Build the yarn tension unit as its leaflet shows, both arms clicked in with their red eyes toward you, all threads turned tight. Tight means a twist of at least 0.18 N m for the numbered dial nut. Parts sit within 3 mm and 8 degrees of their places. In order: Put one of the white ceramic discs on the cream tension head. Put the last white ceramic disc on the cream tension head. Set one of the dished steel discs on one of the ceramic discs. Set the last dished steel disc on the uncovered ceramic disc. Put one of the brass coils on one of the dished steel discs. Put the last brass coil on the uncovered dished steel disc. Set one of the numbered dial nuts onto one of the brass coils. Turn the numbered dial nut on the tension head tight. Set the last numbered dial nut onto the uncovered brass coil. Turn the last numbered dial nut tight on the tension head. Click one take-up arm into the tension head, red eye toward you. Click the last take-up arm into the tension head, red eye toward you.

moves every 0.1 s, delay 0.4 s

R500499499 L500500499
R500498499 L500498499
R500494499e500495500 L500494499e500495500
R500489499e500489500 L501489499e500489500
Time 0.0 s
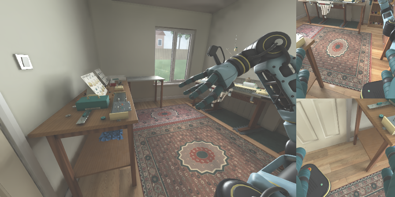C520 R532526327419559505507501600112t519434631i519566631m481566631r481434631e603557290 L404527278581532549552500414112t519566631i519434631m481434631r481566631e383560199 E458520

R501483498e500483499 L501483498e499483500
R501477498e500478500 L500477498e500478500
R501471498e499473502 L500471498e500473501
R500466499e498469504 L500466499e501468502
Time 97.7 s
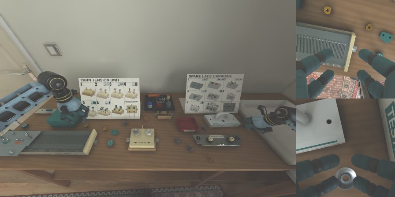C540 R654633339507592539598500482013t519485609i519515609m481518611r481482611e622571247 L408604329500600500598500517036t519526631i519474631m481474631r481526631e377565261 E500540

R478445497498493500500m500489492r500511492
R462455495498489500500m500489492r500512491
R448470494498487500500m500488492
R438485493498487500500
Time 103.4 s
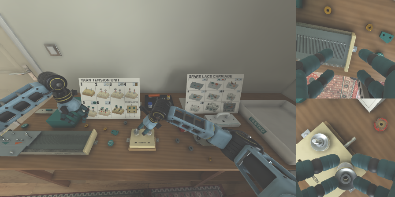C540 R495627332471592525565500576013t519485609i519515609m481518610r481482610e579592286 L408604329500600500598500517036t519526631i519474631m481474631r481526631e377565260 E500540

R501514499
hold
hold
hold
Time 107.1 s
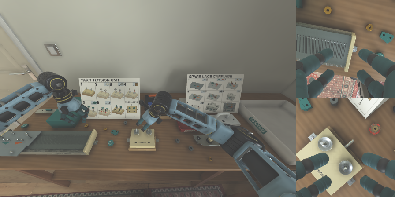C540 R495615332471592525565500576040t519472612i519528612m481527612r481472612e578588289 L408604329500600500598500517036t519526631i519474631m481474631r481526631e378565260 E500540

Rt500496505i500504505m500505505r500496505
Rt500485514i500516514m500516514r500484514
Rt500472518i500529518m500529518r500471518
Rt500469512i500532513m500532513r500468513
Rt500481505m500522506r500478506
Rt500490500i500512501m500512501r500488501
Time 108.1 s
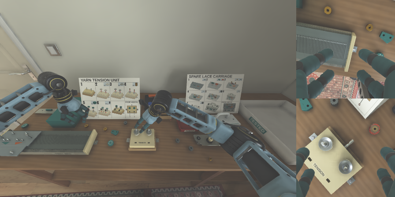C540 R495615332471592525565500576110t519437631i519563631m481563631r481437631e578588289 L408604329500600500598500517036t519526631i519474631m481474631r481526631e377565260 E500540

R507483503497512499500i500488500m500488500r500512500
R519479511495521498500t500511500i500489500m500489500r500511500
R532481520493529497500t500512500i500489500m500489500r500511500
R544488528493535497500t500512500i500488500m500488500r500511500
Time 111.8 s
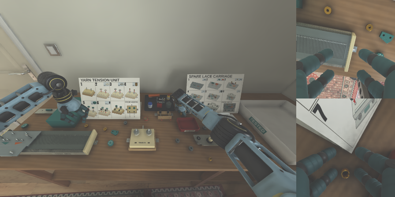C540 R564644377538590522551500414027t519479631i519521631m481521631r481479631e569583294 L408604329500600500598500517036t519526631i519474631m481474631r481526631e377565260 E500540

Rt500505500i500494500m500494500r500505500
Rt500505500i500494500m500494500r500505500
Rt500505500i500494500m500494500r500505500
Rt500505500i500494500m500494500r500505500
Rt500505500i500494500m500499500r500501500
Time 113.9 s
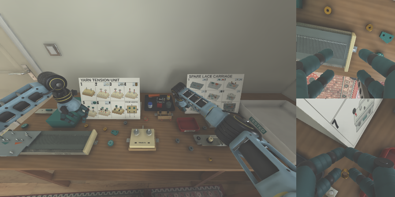C540 R562627377536590524555500417000t519493630i519505630m481511631r481486632e575577294 L408604329500600500598500517036t519526631i519474631m481474631r481526631e377565260 E500540

hold
hold
R491476487498486502500
R481455474495472504500
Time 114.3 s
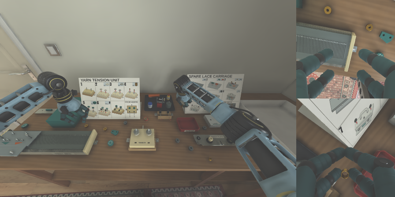C540 R562621377534591524561499421000t519493630i519505630m481512632r481486632e577575294 L408604329500600500598500517036t519526631i519474631m481474631r481526631e377565260 E500540

R470455461494464505500
R464474455495465504500
R460493453496468503500
R457502453497469503500
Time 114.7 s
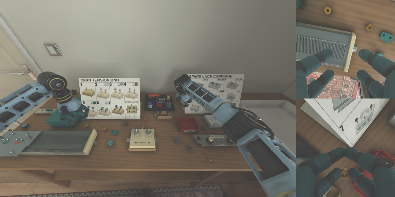C540 R557612372527592527575498434000t519493630i519505630m481511632r481486632e581573293 L408604329500600500598500517036t519526631i519474631m481474631r481526631e377565260 E500540

R456505452498470503500
R454505451499469503500
R454505451501469502500t500501500i500497499
R453505451501469502500
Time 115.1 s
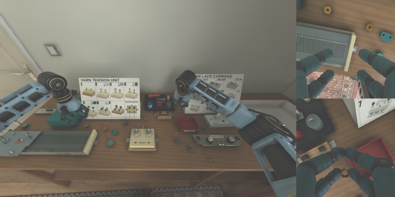C540 R545608359514594532593499463000t519493630i519505630m481511632r481486632e590574289 L408604329500600500598500517036t519526631i519474631m481474631r481526631e377565260 E500540

R453505452502469502500
R453505452503469502500t500502499
R454506452505470501500
R455505454505471501500
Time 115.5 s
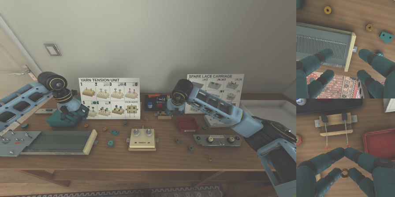C540 R527610341498593536600501503000t519492631i519505630m481511632r481486632e593577286 L408604329500600500598500517036t519526631i519474631m481474631r481526631e377565260 E500540

R461505460505475501500
R469503468504480501500
R482502480503488501500
R492502490
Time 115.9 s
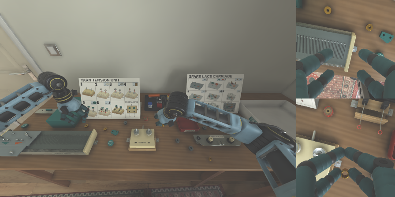C540 R513611327486592538594501533000t519492630i519505630m481511632r481486632e592580286 L408604329500600500598500517036t519526631i519474631m481474631r481526631e377565260 E500540

R498501496500498501500
hold
hold
R496505510
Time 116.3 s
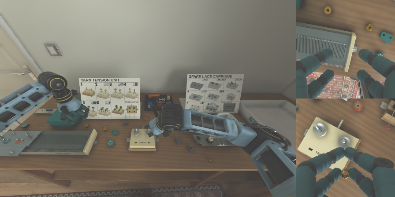C540 R504612319479590539587499549000t519492630i519505630m481511632r481486632e590581287 L408604329500600500598500517036t519526631i519474631m481474631r481526631e378566261 E500540

R490509521
R484514531
R482517535
R485519528
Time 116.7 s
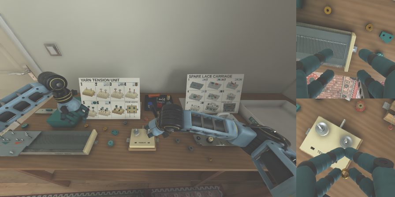C540 R503612320478590538587500550000t519492630i519505630m481511632r481486632e589581287 L408604329500600500598500517036t519526631i519474631m481474631r481526631e377566261 E500540

R491519518e487508502
R497516508e494507499
R499512502
R501509500
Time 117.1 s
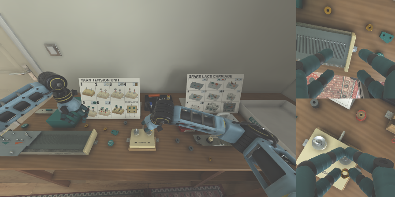C540 R498618331478590537587500550000t519492630i519505630m481511632r481486632e583582290 L408604329500600500598500517036t519526631i519474631m481474631r481526631e378565260 E500540

R501509499
R501512499
R501515499
R501516499
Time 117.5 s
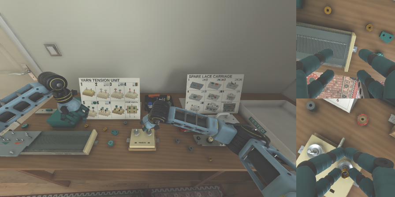C540 R497622333478590538587500550000t519492630i519505630m481511632r481486632e581585289 L408604329500600500598500517036t519526631i519474631m481474631r481526631e377566260 E500540

R501514499
R501510499
hold
hold
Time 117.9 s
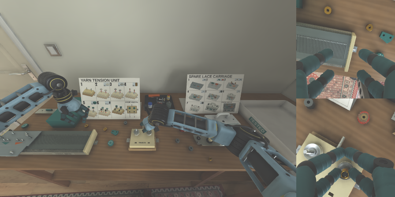C540 R497627332478590538587500550000t519492630i519505630m481511632r481486632e581587288 L408604329500600500598500517036t519526631i519474631m481474631r481526631e377566260 E500540

hold
hold
Rt500498500i500501499m500497498r500504498
Rt500492501i500509501m500504499r500498499
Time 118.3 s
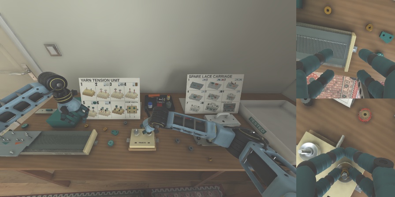C540 R497629332478590538587500550000t519492630i519505630m481511632r481486632e581587288 L408604329500600500598500517036t519526631i519474631m481474631r481526631e377566260 E500540

Rt500488501i500515501m500509500r500494500
Rt500489501m500509500r500493500
Rt500494500
hold
Rr500499500
hold
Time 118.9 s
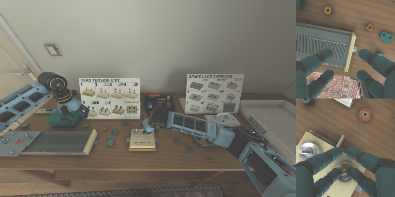C540 R497629332478590538587500550016t519483631i519515631m481517631r481483631e581587288 L408604329500600500598500517036t519526631i519474631m481474631r481526631e377566260 E500540

hold
R501490499
R501478498
R504463497499502500500
R509455495498505500500
R523454491495514501500
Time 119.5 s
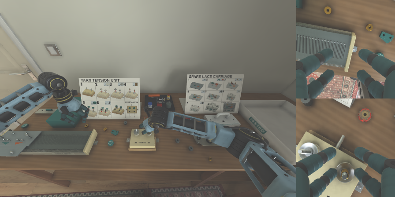C540 R497628332478590538587500550025t519479631i519521631m481521631r481479631e581587288 L408604329500600500598500517036t519526631i519474631m481474631r481526631e377566260 E500540

R536461485492522502500
R549475480490529502500
R556488478490532501500
R559497477490533501500
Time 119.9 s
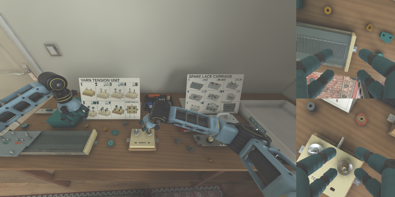C540 R498616332479590538588501547026t519479631i519521631m481522631r481479631e583582290 L408604329500600500598500517036t519526631i519474631m481474631r481526631e377566260 E500540

R560500476491534500500e536490479
R560501475492534500500e537487476
R561501475493534499500e537480474
R561501475493534499500e537479470
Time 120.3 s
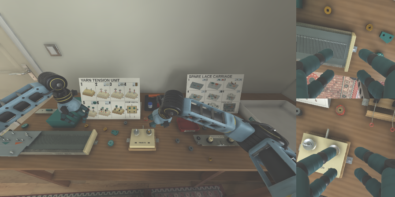C540 R515607325488594533599507515026t519479631i519521631m481522631r481479631e593580285 L408604329500600500598500517036t519526631i519474631m481474631r481526631e377566260 E500540

R561501476494534498500e535479467
R560501476495534498500
R560502476496535497500
R561504477497535496500
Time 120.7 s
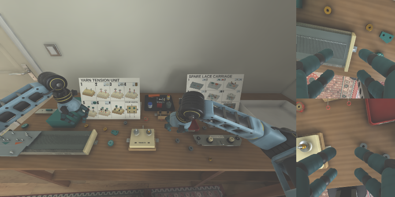C540 R535607317500596528597507475026t519479631i519521631m481522631r481479631e606575275 L408604329500600500598500517036t519526631i519474631m481474631r481526631e377566260 E500540

R561508480498535496500
R557518481499535495500
R551529482500534495500
R541540481501529495500
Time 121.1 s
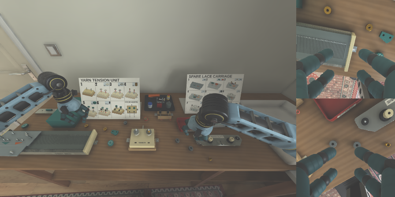C540 R556607309511597521579504439026t519479631i519521631m481522631r481479631e617569261 L408604329500600500598500517036t519526631i519474631m481474631r481526631e377566261 E500540

R531546482501522496500
R522544485501513497500
R516537489
R509524494
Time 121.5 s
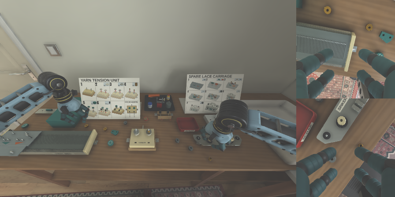C540 R575613303523597513548500412026t519479631i519521631m481522631r481479631e623564248 L408604329500600500598500517036t519526631i519474631m481474631r481526631e377566261 E500540

hold
hold
R500501499
hold
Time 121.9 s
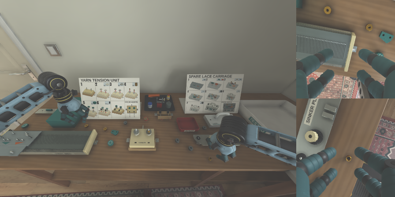C540 R583628298528596510534500406026t519479631i519521631m481522631r481479631e624564243 L408604329500600500598500517036t519526631i519474631m481474631r481526631e377566261 E500540

hold
hold
hold
R499501500
hold
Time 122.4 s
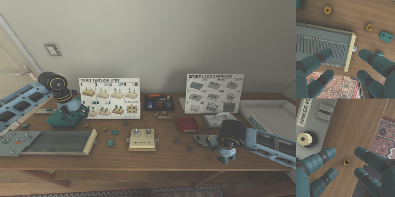C540 R583629298528596510534500406026t519479631i519521631m481522631r481479631e624564243 L408604329500600500598500517036t519526631i519474631m481474631r481526631e377566261 E500540

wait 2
R501511498
R502522498
R503532497500501500500
R503535498
R502531498
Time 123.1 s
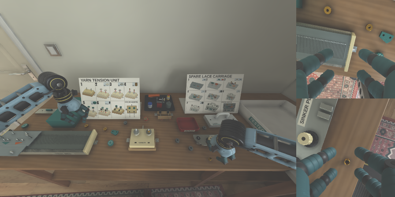C540 R583630299528596510534500406026t519479631i519521631m481522631r481479631e624564243 L408604329500600500598500517036t519526631i519474631m481474631r481526631e377566261 E500540

R500524498
R500514498
R500507499
hold
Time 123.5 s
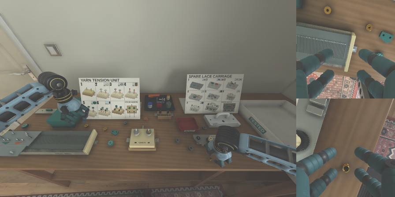C540 R584641298528596509533499406026t519479631i519521631m481522631r481479631e623568244 L408604329500600500598500517036t519526631i519474631m481474631r481526631e377566261 E500540

hold
hold
Rt500505500i500494500m500494500r500506500
hold
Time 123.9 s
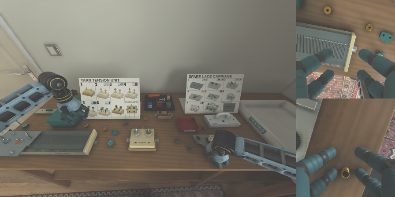C540 R584644298528596509533500406026t519479631i519521631m481522631r481479631e623569245 L408604329500600500598500517036t519526631i519474631m481474631r481526631e377566261 E500540

Rt500505500i500494500m500494500r500506500
Rt500505500i500494500m500494500r500506500
Rt500505500i500494500m500494500r500506500
Rt500505500i500494500m500494500r500506500
Rt500505500i500494500m500499500r500501500
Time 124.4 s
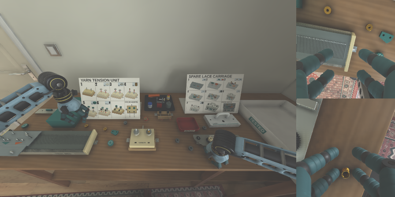C540 R584644298528596509533500406016t519484631i519515631m481516631r481484631e623569245 L408604329500600500598500517036t519526631i519474631m481474631r481526631e377566261 E500540

Rt500505500i500494500m500499499
Rt500505500
Rt500502499i500497499m500493498r500506498
Rt500502498i500495497m500491497r500509497
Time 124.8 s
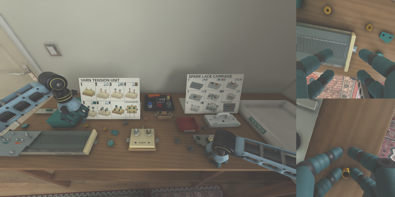C540 R584644298528596509533500406003t519490631i519509631m481513632r481487632e623569245 L408604329500600500598500517036t519526631i519474631m481474631r481526631e377566261 E500540

hold
hold
hold
R500489499i500497498
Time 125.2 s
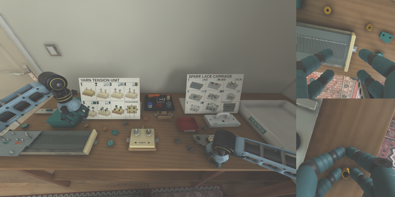C540 R584644298528596509533500406000t519492631i519505631m481513632r481487632e623569245 L408604329500600500598500517036t519526631i519474631m481474631r481526631e377566261 E500540

R500476499
R500458499501498500500
R500447500500494501500
R502441506499483501500
R504440513498473502500
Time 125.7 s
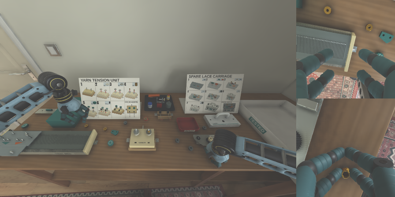C540 R584641298528596510533500406000t519492630i519506630m481513632r481487632e623567244 L408604329500600500598500517036t519526631i519474631m481474631r481526631e377566261 E500540

R503442520499464502500
R502446526499460501500
R501460538500459500500
R502474548501461500500
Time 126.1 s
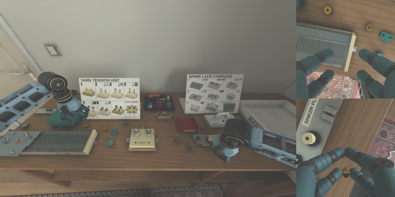C540 R584622300524596514548500412000t519493630i519506630m481513632r481487632e625560239 L408604329500600500598500517036t519526631i519474631m481474631r481526631e377566261 E500540

R502486550502466499500
R502493542503473499500
R501497526503483499500
hold
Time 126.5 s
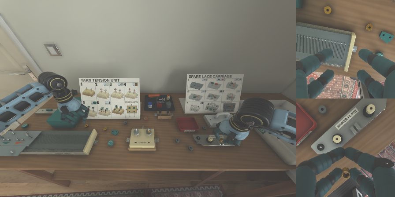C540 R585606315514596523585500448000t519493630i519506630m481513632r481487632e625559241 L408604329500600500598500517036t519526631i519474631m481474631r481526631e377566261 E500540

R500500503
hold
hold
hold
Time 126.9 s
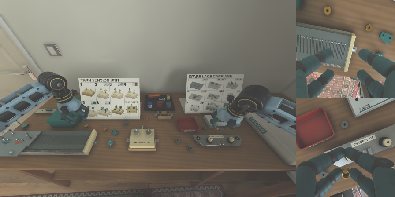C540 R585604323510596527594500465000t519493630i519506630m481513632r481487632e624562246 L408604329500600500598500517036t519526631i519474631m481474631r481526631e377566260 E500540

B500504500
B500512500
B500522500
B500530500
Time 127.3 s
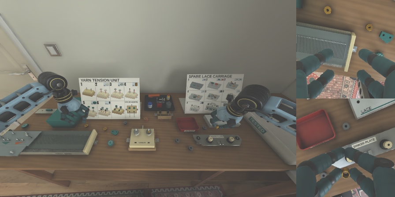C540 R585604324509596528594501466000t519493630i519506630m481513632r481487632e624562246 L408604329500600500598500517036t519526631i519474631m481474631r481526631e377566261 E500540

B500538500
B500546499
B500553499
B499558500
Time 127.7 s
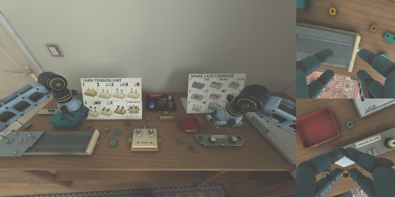C540 R584604324509596528594501466000t519493630i519506630m481513632r481487632e622562247 L407604329500600500598500517036t519526631i519474631m481474631r481526631e376566261 E500540

B499562500
B500566500
B500568499
B500570500
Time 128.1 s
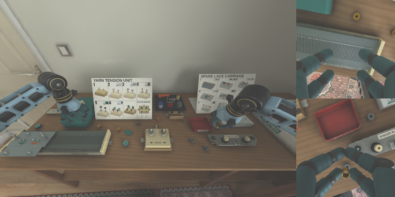C540 R585604324509596528594501466000t519493630i519506630m481513632r481487632e627562247 L408604329500600500598500517036t519526631i519474631m481474631r481526631e380566261 E500540

R500500498 B500569500
B500567500
B499564499
B499561499
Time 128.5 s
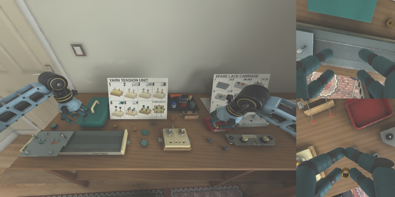C540 R585604324510596528594501466000t519493630i519506630m481513632r481487632e627562246 L408604329500600500598500517036t519526631i519474631m481474631r481526631e381566261 E500540

B500556499
B500550500
B500543500
B500536500
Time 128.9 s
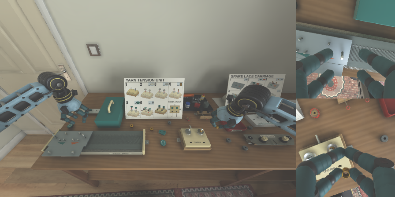C540 R585604324510596528594500466000t519493630i519506630m481513632r481487632e624562246 L408604329500600500598500517036t519526631i519474631m481474631r481526631e378566261 E500540

B500528500
B500519500
B500510500
hold
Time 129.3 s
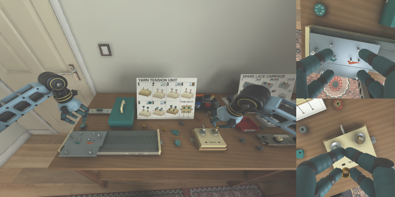C540 R585604324510596528594500466000t519493630i519506630m481513632r481487632e626562246 L408604329500600500598500517036t519526631i519474631m481474631r481526631e380566261 E500540

hold
hold
hold
hold
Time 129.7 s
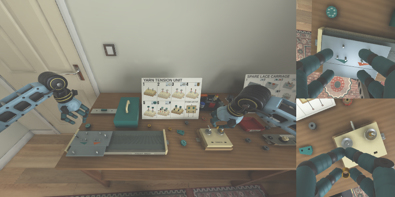C540 R585604324510596528594500466000t519493630i519506630m481513632r481487632e624562246 L408604329500600500598500517036t519526631i519474631m481474631r481526631e378566261 E500540

R498509495 L492504508
R499518492 L485507517
R499524491 L478514527
R499523493 L474521531
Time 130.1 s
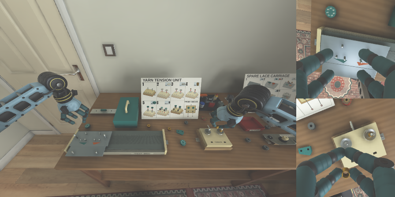C540 R585604324510596528594501466000t519493630i519506630m481513632r481487632e624562246 L408604329500600500598500517036t519526631i519474631m481474631r481526631e377566261 E500540

R499515495500499499500 L474531531
L477540527
L482546520
R500501499 L486546515
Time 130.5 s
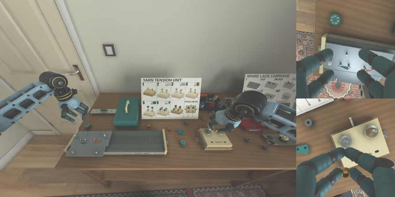C540 R584610322510596528594501466000t519493630i519506630m481513632r481487632e624561244 L401608337500600499598500517036t519526631i519474631m481474631r481526631e380567265 E500540

L491541510
L493533507
L496521504
L498510501
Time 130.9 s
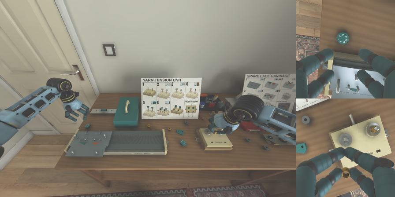C540 R584612321510596528594500466000t519493630i519506630m481513632r481487632e624561244 L395622345501600499598500517036t519526631i519474631m481474631r481526631e384571270 E500540

hold
L500501499501500500500
L500501499
hold
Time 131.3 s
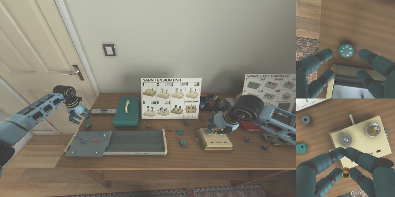C540 R584612321510596528594500466000t519493630i519506630m481513632r481487632e624562244 L393631347500600499598500517036t519526631i519474631m481474631r481526631e386574271 E500540

R501501501
R504505509
R508509519
R511515528
R512518532
